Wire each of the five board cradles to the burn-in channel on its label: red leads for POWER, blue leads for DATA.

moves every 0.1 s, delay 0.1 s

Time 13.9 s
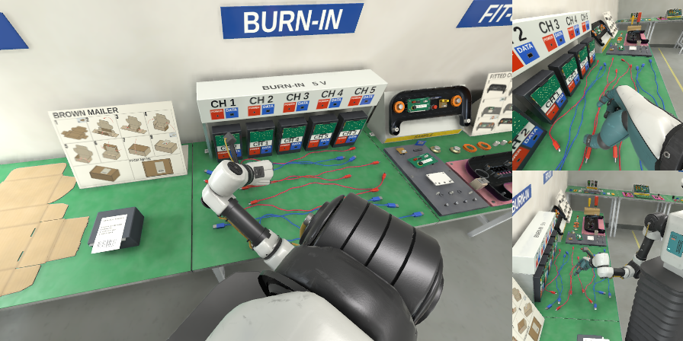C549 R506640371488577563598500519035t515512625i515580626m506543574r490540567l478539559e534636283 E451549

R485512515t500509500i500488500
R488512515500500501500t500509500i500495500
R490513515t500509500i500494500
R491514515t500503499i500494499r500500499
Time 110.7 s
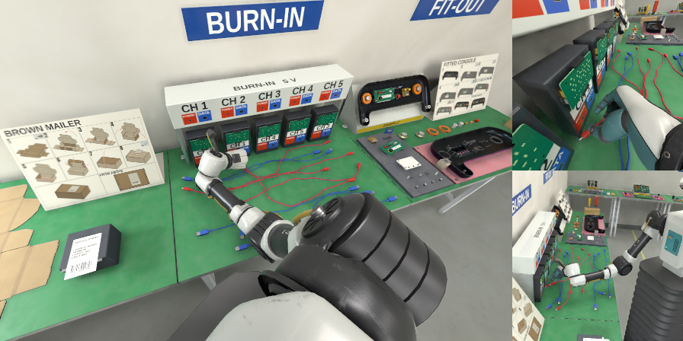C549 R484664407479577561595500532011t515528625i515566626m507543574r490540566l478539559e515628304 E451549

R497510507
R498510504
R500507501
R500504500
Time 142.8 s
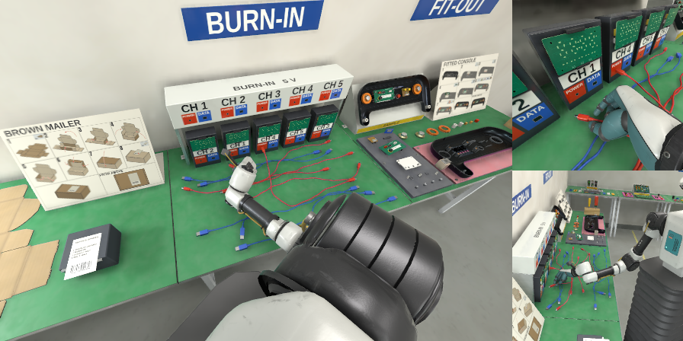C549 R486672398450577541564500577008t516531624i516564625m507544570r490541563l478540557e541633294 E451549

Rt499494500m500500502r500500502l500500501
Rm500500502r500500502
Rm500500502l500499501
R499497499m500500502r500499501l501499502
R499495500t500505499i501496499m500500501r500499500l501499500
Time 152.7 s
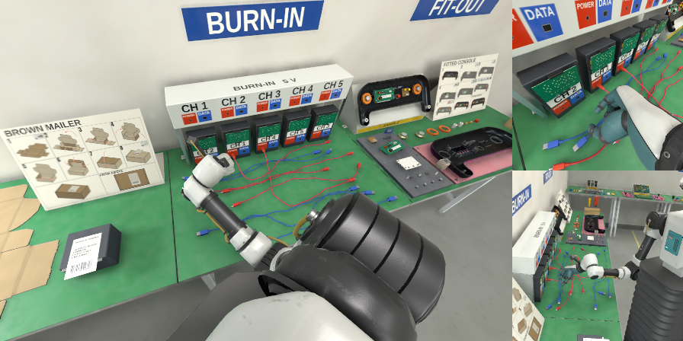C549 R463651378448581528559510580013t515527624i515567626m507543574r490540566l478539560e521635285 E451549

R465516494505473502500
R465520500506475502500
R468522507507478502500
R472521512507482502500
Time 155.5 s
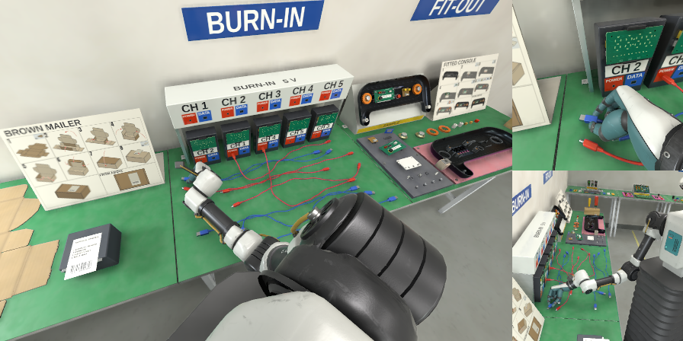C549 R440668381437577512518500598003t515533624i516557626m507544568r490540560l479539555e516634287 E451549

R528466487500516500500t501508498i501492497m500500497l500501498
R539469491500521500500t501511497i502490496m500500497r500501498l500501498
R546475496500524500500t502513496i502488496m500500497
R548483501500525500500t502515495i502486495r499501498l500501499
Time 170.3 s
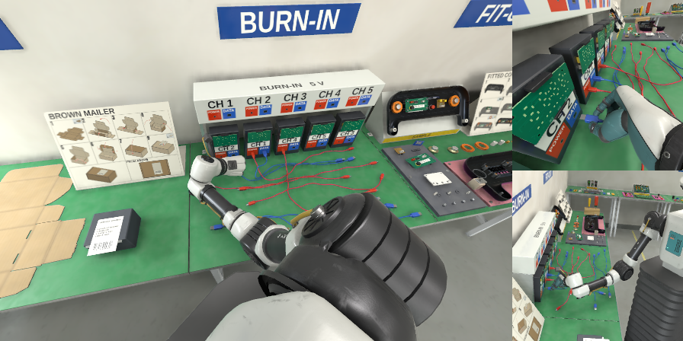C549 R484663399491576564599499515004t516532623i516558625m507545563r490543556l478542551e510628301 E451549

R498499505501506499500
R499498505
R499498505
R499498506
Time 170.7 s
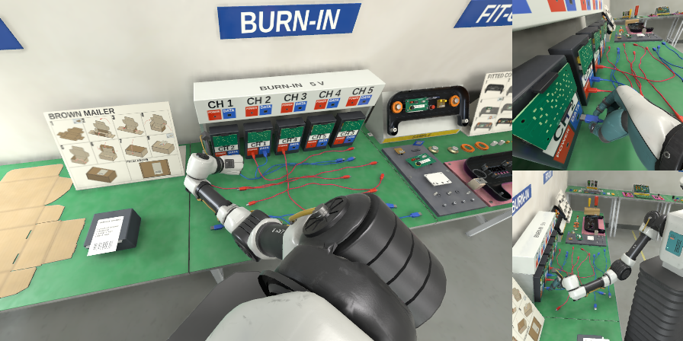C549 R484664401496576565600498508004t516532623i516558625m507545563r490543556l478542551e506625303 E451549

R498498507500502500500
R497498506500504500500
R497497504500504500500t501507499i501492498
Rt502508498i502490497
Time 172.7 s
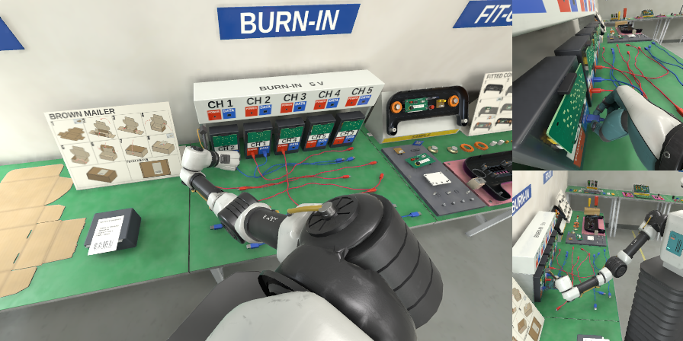C549 R482664406504576565600497497001t513536623i516559626m507545562r490543556l478542551e498617312 E451549

hold
R497498507t505521491
R497499508
hold
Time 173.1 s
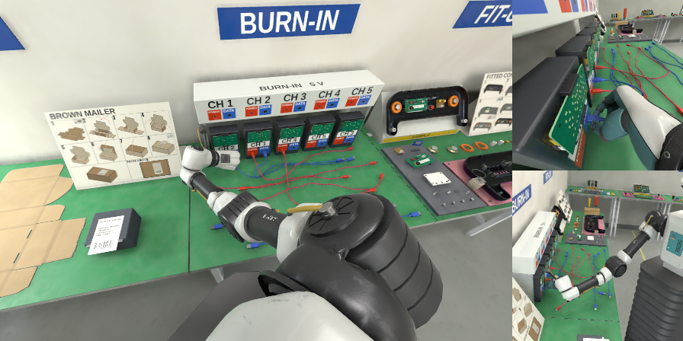C549 R482663407504576565600497497001t512537622i516560626m507545562r490543556l478542551e498617312 E451549

hold
R498499505t505516495i504478492
R498499503t501505499i501492498
R499499501t500499500i499501500
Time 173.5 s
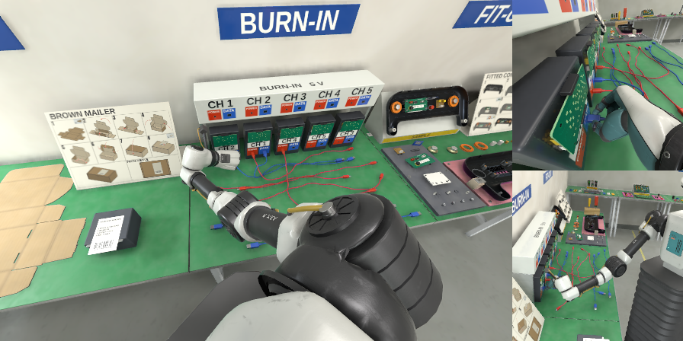C549 R482663407504576565600497497001t512537622i519560627m507545562r490543556l478542551e498617312 E451549

R500498498t500496500i497503499
R501496493t501494500i499504499
R503492488t502492501i498506499m500499505r500498503l500500503
R506485481499498499500t503495502i499504500m500499506r500497504l500499503
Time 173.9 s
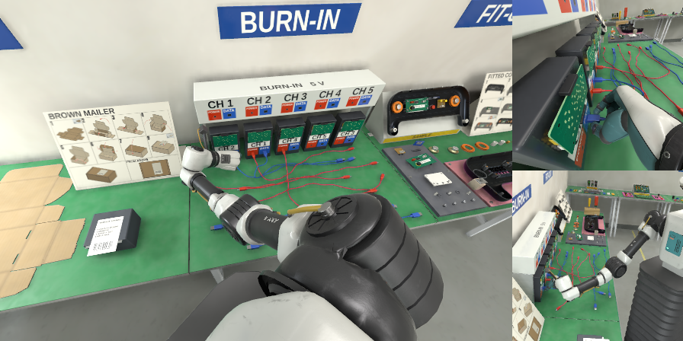C549 R483662404503576565600498498009t512531622i516565625m507544564r490542557l478541552e500620308 E451549

R511481476497496497500i499501500m499500507r500499505l501498506
R517479474493491493500t502499501r500499503
R523480475489487490500m500501503r500500502l500500503
R527483478487484488500m500500502r500500502l500500502
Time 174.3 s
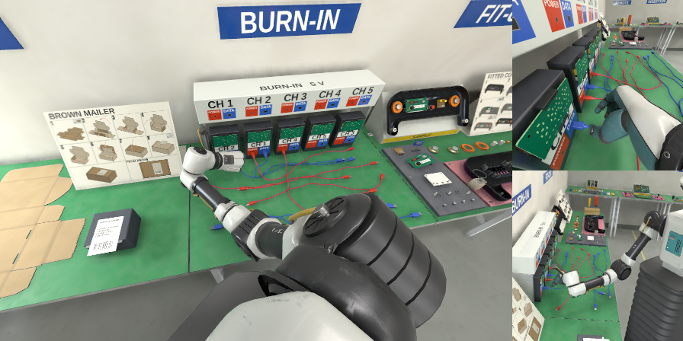C549 R489655395503581558599490509013t515528624i515567626m506544570r490540562l479540557e510628301 E451549

R529486482487483487500m500500502r500500502
R531489486487483487500m500500502r500500502
R531492489487484487500m500500502r500500502l500500501
R532495492487484487500r500500502
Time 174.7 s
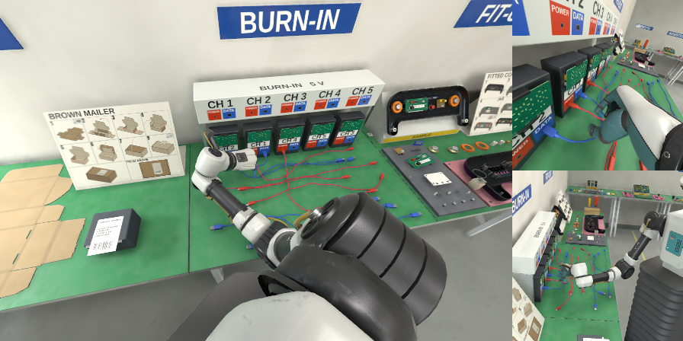C549 R501652389506590544591478534013t515528624i515567626m506544573r490541564l478539559e523632298 E451549

R532497494487483487500m500500501
R534498495487483487500
R534499496487484487500
R533501498489485489500
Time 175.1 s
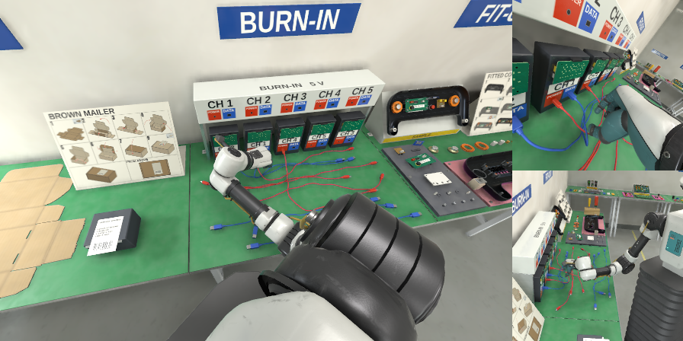C549 R514652387514595529576471559013t515528624i515567626m506544574r490540566l478540559e540632298 E451549

R530502499490487491500
R525501500492490493500
R518500500495494494500
R509500499498497497500
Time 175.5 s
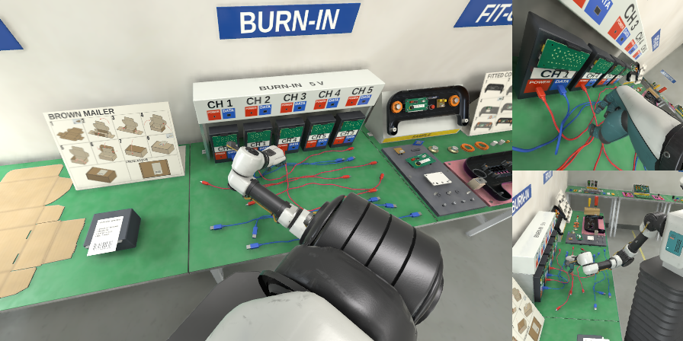C549 R524653386520596521563471572013t515528624i515567626m507544574r490540566l478540559e553628300 E451549

R503499499
hold
hold
hold
B499499495
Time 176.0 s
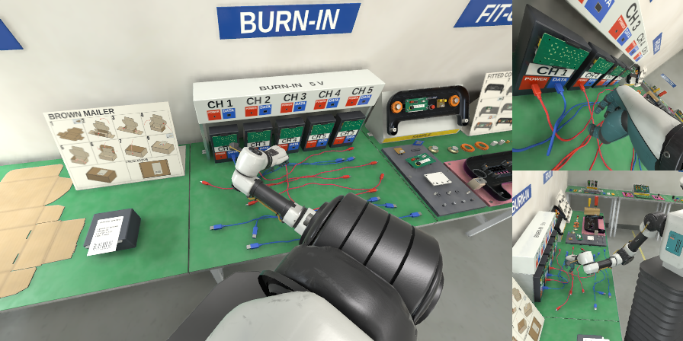C549 R526653386520596521562471573013t515528624i515567626m507544574r490540566l478540559e555627300 E451549

B497496481
B494493465
B493491455
R502499499500500500500 B493491459
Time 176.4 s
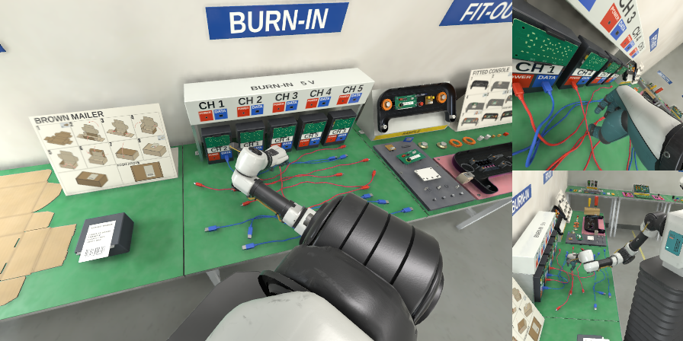C549 R526653386521596521562471572013t515528624i515567626m507544574r490540566l478540559e558627300 E451549

B495494473
hold
R496497498
hold
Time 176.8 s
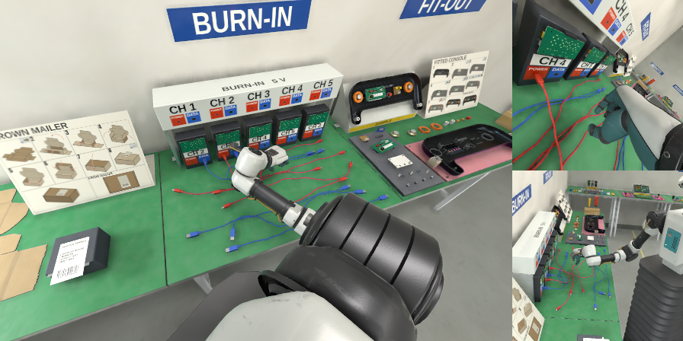C549 R525653386520596521562471573013t515528624i515567626m507544574r490540566l478540559e553628300 E451549

hold
hold
hold
hold
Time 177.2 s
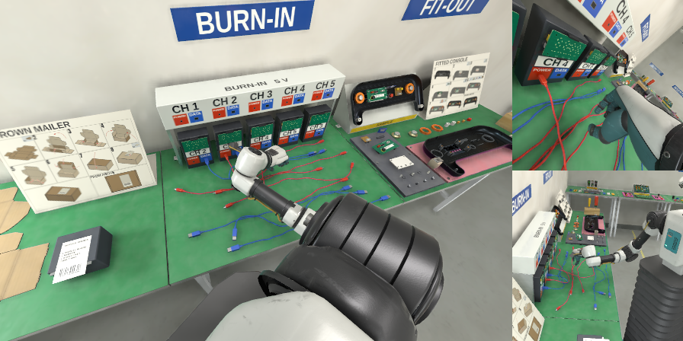C549 R526653386521596521562471573013t515528624i515567626m507544574r490540566l478540559e555627300 E451549

hold
hold
R506497503499497497500
R513497508497493495500
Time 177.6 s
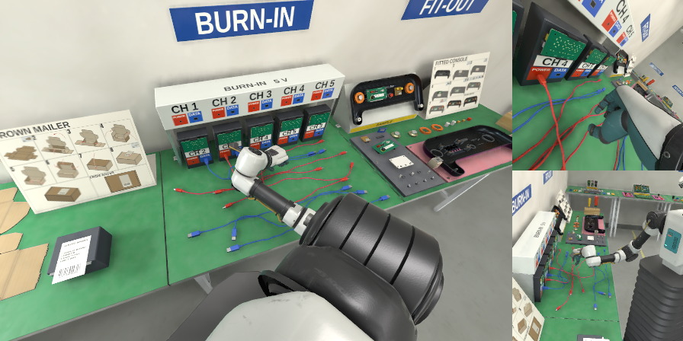C549 R526653386521596521562471573013t515528624i515567626m507544574r490540566l478540559e555627301 E451549

R521496513495489491500
R524496516494486489500
R527496517492484486500
R527496518491482485500
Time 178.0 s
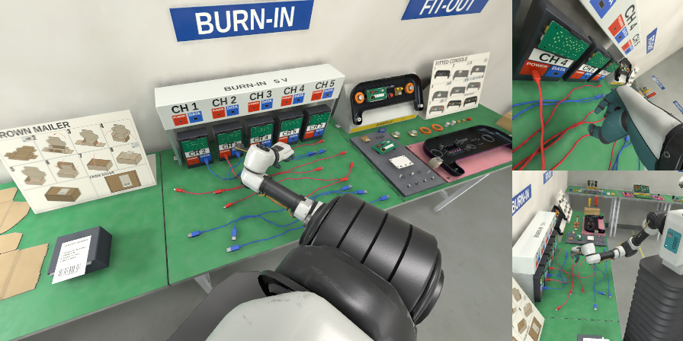C549 R534652392530594518546469583013t515528624i515567626m507544574r490540566l478540559e567620305 E451549

R527497518491481484500
R526498518492481485500
R525499518492481485500
R524500518491481485500
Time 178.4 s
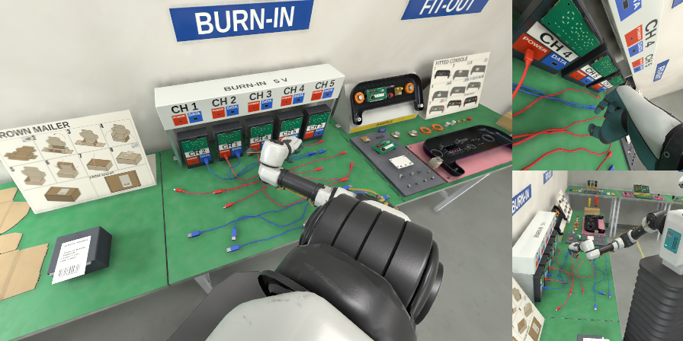C549 R546652399545588516517474595013t515528624i515567626m507544574r490540566l478540559e578608311 E451549

R524503519491481484500
R523504520492482484500
R523508521492482485500
R521511522492482486500
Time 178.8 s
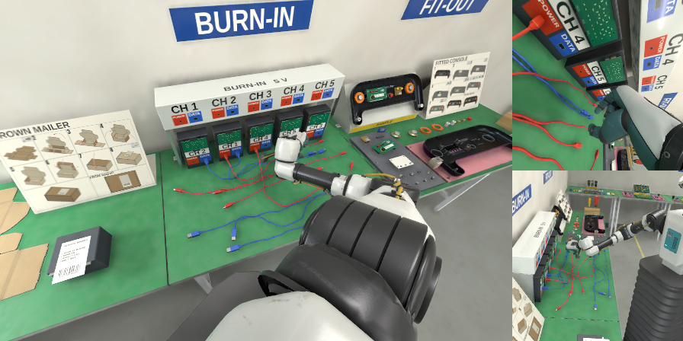C549 R556653407559578519487485598013t515528624i515567626m507544574r490540566l478540559e582600314 E451549

R517515522492483487500
R512518522494485488500
R506519518497491493500
R501517514
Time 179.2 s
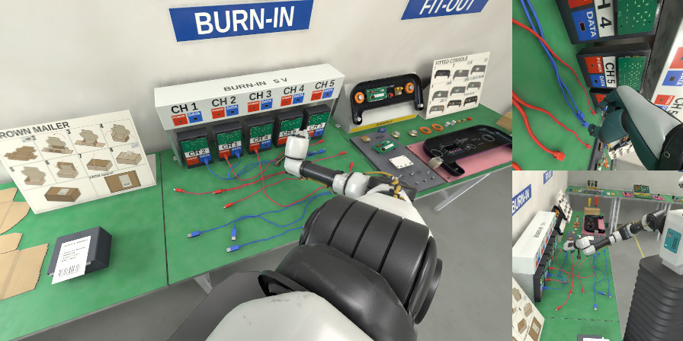C549 R563660416567570525465499594013t515528624i515567626m507544574r490540566l478540559e577605314 E451549

R499510507
R499503502500500500500
hold
hold
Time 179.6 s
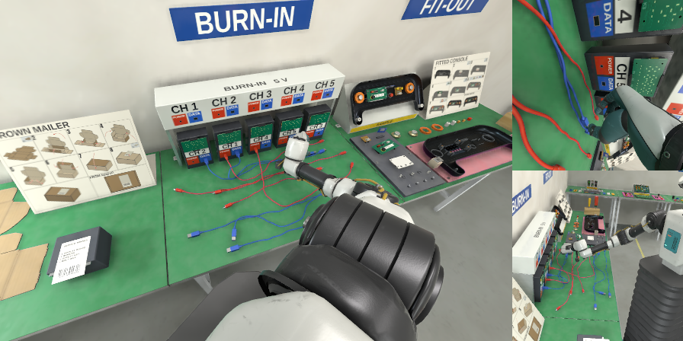C549 R563664419567569526464500593013t515528624i515567626m507544574r490540566l478540559e573609314 E451549

hold
R503501501
R507505503500501500500
R510510504500502500500
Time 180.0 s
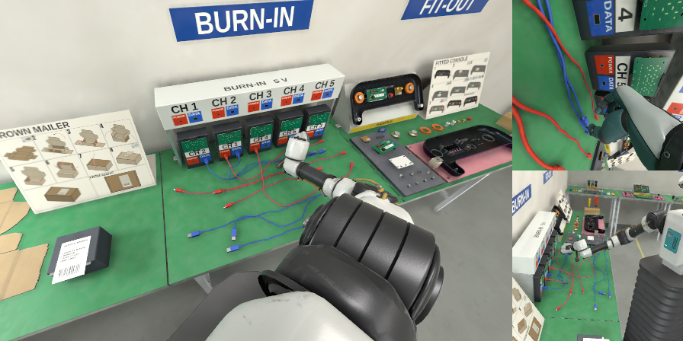C549 R564665420567570525465500593013t515528624i515567626m507544574r490540566l478540559e573609314 E451549

R511512504500503500500
R510513503
R508511502t500504500i500494500
R505508501
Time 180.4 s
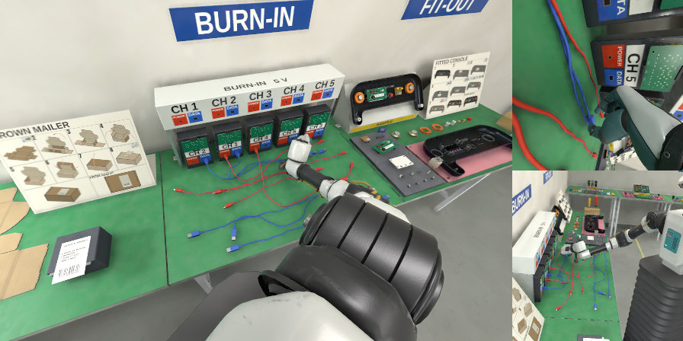C549 R569670422568570523467500594011t515528624i515565626m507544574r490540566l478540559e569612315 E451549

R502505500t500504500i501494500
Rt500504500i501494500
R500499499t500504500i501494500
Rt500504500i501493500
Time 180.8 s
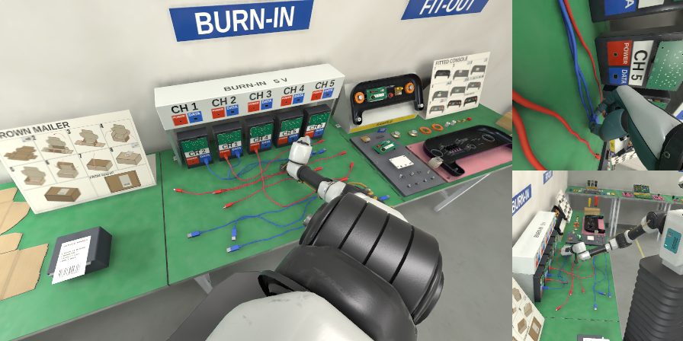C549 R569672422568570524467500594003t515533624i516560626m506544574r490540566l478540559e567612315 E451549

Rt500504500i500498499
Rt500505500
Rt500502499i501493498
Rt501508497i502486496m500499499r500500499l501500499
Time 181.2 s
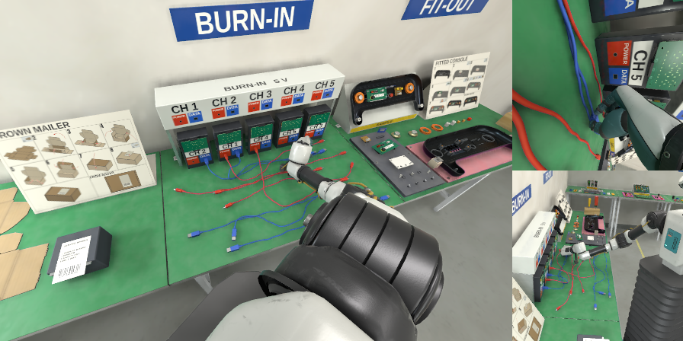C549 R569672422568570524467500594002t515535625i515560626m506544574r490540566l478540559e567612315 E451549

Rt501514495i503480494m500500497r500500497l501500497
Rt502518494i504477492m500500497
Rm500500497r500500497l501500497
Rm500500497r500500497
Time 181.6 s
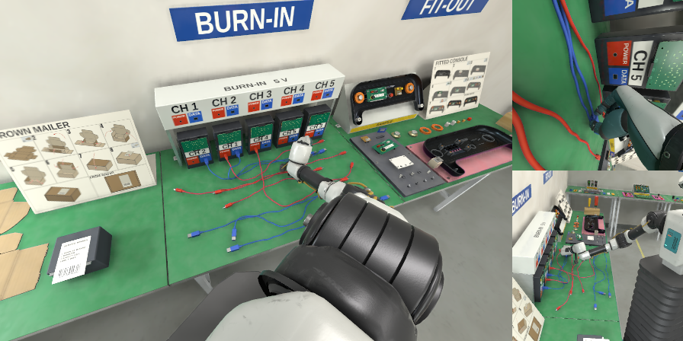C549 R569672422568570524467500594000t515536624i516557627m506544570r490540562l479540556e567612315 E451549

Ri504478491m500500497l500500498
Rt502518494m500500497r500500497l500500498
hold
Rm500500497r500501497l500501498
hold
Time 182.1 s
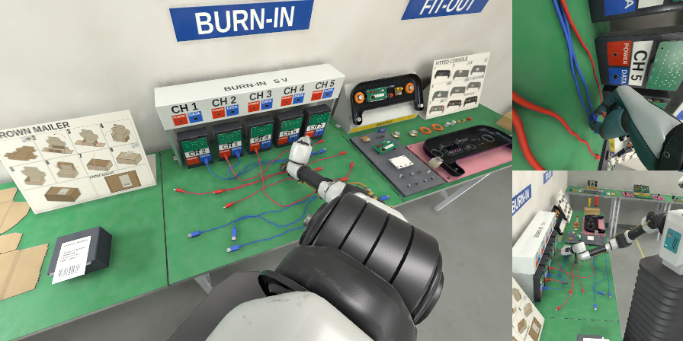C549 R569672422568570524467500594000t515536624i516557627m507544565r490541558l479540553e567612315 E451549

Rm500500497l500501498
Rm500501498r499501499
R501493494
R501484489500500499500
R498473483499498497500t502516495i503481493r500501499l500501499
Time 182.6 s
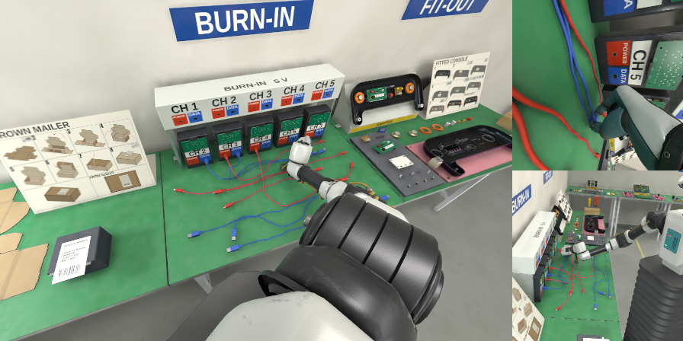C549 R570670420568569524467500594000t514535625i516556626m507545563r490542557l478541551e571611314 E451549

R492465477497495494500t502514495i503483494
R483462473495492490500t502516495i503481493r500501499
R474462470493490486500t502518494i504479492
R467464470492488483500t502519493i504478491
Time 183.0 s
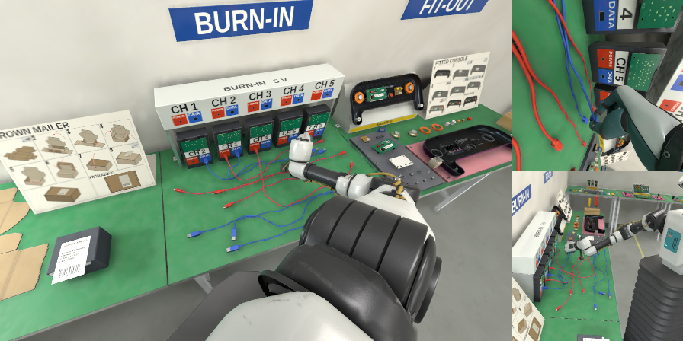C549 R564656411574562527458510590001t514535625i516556627m507545563r490543556l478542550e584598314 E451549

R464467472491487482500
R462470475491486482500
R460473477490486482500
R459476479491486482500
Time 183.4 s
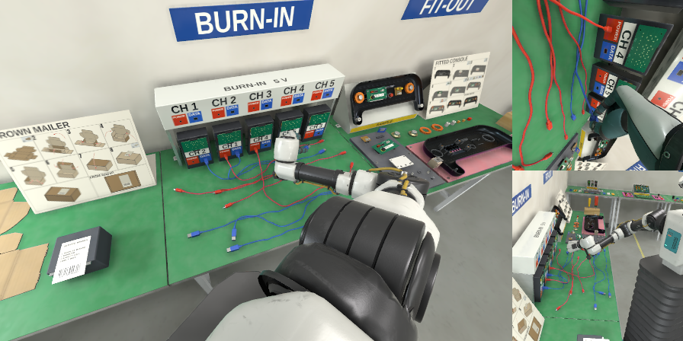C549 R550644401581547535447531579001t514535625i517555627m507545563r490543556l478542550e583600314 E451549

R458478480491486482500t503517495i502482493
R458480481491486481500t503515496i502483494
R458481482491486481500t502510497i501489496m500500499
R458482484491486481500
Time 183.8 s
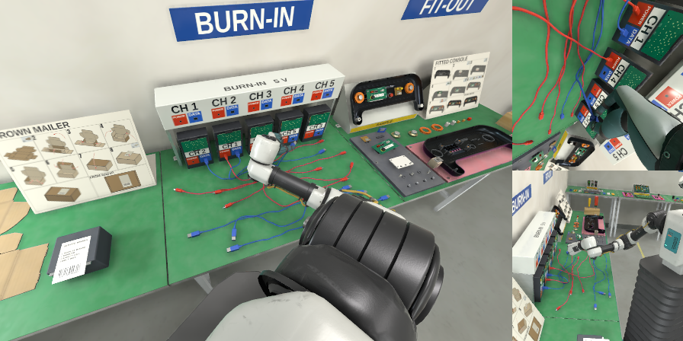C549 R534636394583531547444554563001t514534625i517556627m507545563r490543556l478542550e565619307 E451549

R458483485491485481500t502510497m500500501r500500501l500500501
R457484486491485481500m500500501
R458485487491486481500
R457486488491486481500
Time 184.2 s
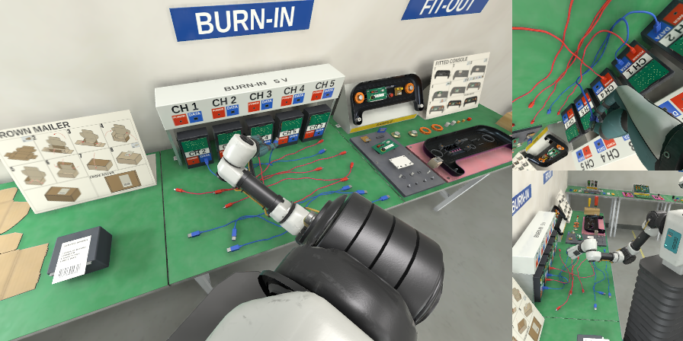C549 R517629389578517560450574545001t515534625i516556626m507545563r490543557l478542551e540630301 E451549

R456486489491485481500
R455486490491485482500
R455486492491485482500
R454486494492486482500
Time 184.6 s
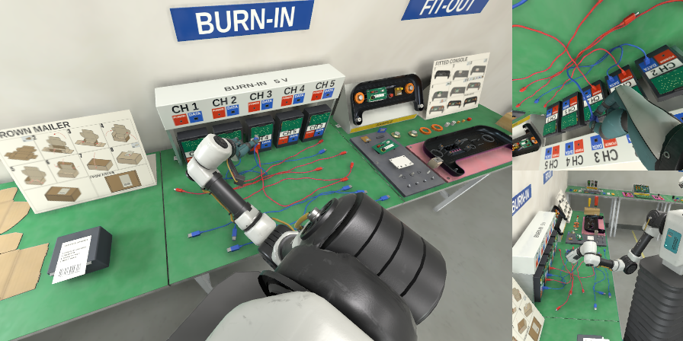C549 R499624386568507573463589526001t515534625i516556626m507545563r490543557l478542551e518632295 E451549

R453487496492486482500
R451488498492486482500
R450488501492486482500t502511497i502488496
R449489505492487483500
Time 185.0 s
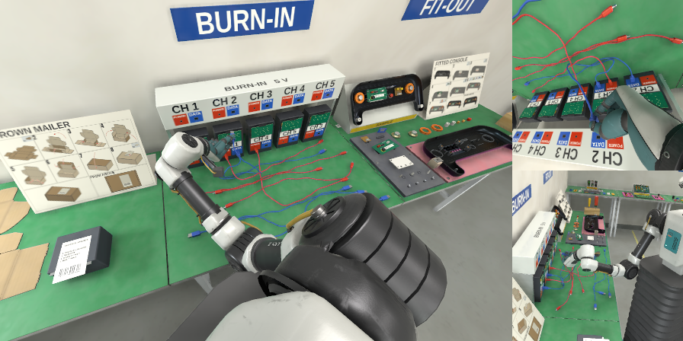C549 R480620386554501584483598510001t515534625i516556626m507545563r490543557l478542551e499627292 E451549

R448489510492487485500t502513496i503486495
R452492515494490489500t502515495i503484494r500501499
R457493519497494493500t502517495i503482494
R468496518498497497500t502518494i502481493m500500499
